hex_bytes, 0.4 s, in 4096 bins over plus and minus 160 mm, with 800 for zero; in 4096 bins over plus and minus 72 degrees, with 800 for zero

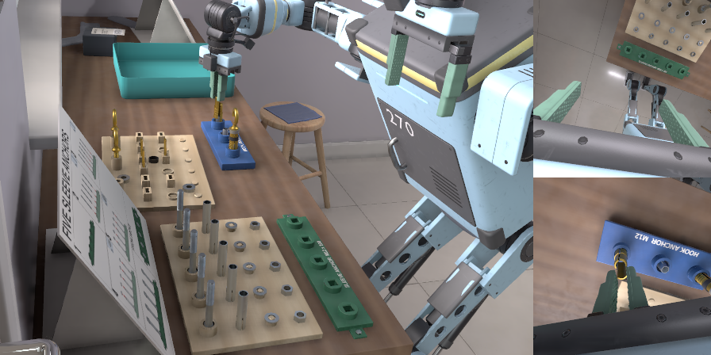R -78 573 1514, -1 100 0, 73 1 -69, 14. L 235 270 795, 0 100 0, -41 0 91, 110. Base. Camera 689, 4 47 88, 100 -9 0

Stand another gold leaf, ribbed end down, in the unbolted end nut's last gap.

8187FB8657FA7FB800FF4800800800800800800000800800800
